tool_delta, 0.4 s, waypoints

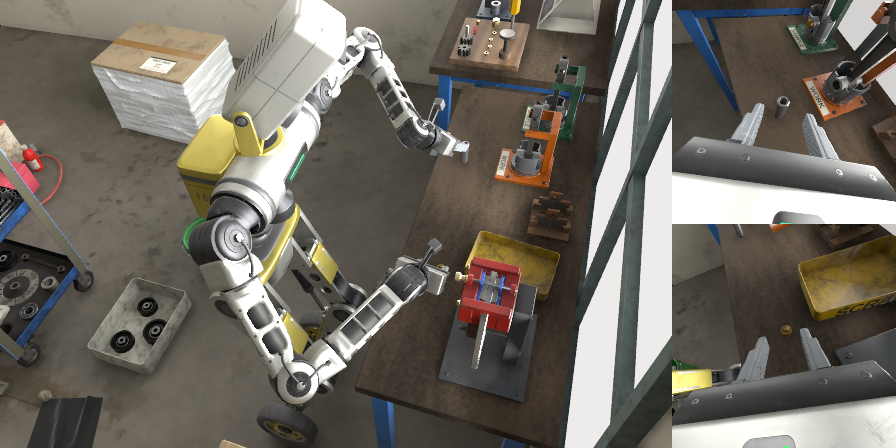R 119 1139 802, 39 65 65, 86 -1 -50, 45. L 217 1101 1188, 60 64 49, 63 0 -77, 55. Base. Camera 1989, -8 76 64, 100 10 0

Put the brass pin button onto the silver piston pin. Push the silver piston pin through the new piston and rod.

R496501562501500501500 L489499569501500499500 B500500500
